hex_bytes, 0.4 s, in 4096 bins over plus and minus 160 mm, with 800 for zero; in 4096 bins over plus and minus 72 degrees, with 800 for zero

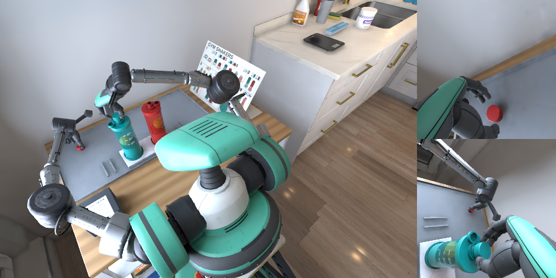R -355 531 585, 4 97 24, -99 1 13, 25, tips 16 26 124, 24 66 125, 6 67 125, -10 43 56, -22 42 51. L -620 744 631, 0 100 0, 80 0 -60, 48, tips 15 -15 124, 23 -79 125, 7 -79 125, -10 -40 66, -22 -39 60. Base. Camera 786, -1 75 66, 100 2 0

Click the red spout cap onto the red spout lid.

80580381E800800800E588008008008008008008008008008008008008008008008007F88E28008008007D7800800800800800800800800800800800800800800800800800800
